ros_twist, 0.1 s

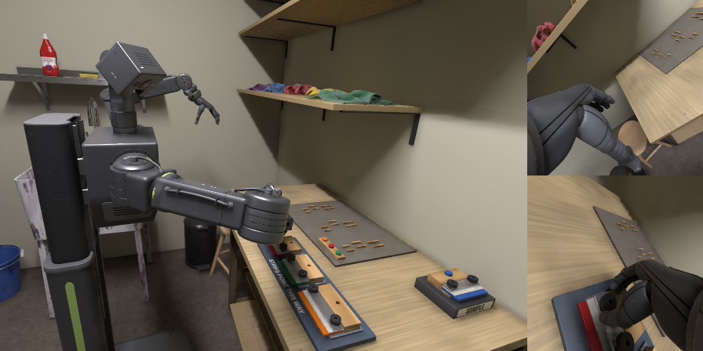R 507 -98 59, 0 0 -100, 88 48 0, 35, tips 12 15 105, 20 63 105, 5 63 105, -8 35 53, -18 33 48. L 378 449 372, 0 0 -100, -100 0 0, 81, tips 13 10 103, 18 -89 104, 3 -90 105, -11 -90 102, -24 -88 86. Base. Camera 95 -868 559, 39 87 -31, 92 -39 6

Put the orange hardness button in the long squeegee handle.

right_twist: {linear: {x: 0.001, y: -0.001, z: 0.111}, angular: {x: 0.00, y: 0.00, z: 0.00}}
right_gripper: {position: 0.036}
right_thumb: {thumb_x: 0.000, thumb_y: 0.000, thumb_z: 0.000}
right_index: {index_x: 0.000, index_y: 0.000, index_z: 0.000}
right_middle: {middle_x: 0.000, middle_y: 0.000, middle_z: 0.000}
right_ring: {ring_x: 0.000, ring_y: -0.002, ring_z: 0.010}
right_little: {little_x: -0.004, little_y: -0.001, little_z: 0.009}
left_twist: {linear: {x: 0.000, y: 0.000, z: 0.000}, angular: {x: 0.00, y: 0.00, z: 0.00}}
left_gripper: {position: 0.081}
left_thumb: {thumb_x: 0.000, thumb_y: 0.000, thumb_z: 0.000}
left_index: {index_x: 0.000, index_y: 0.000, index_z: 0.000}
left_middle: {middle_x: 0.000, middle_y: 0.000, middle_z: 0.000}
left_ring: {ring_x: 0.000, ring_y: 0.000, ring_z: 0.000}
left_little: {little_x: 0.000, little_y: 0.000, little_z: 0.000}
cmd_vel: {linear: {x: 0.000, y: 0.000}, angular: {z: 0.00}}
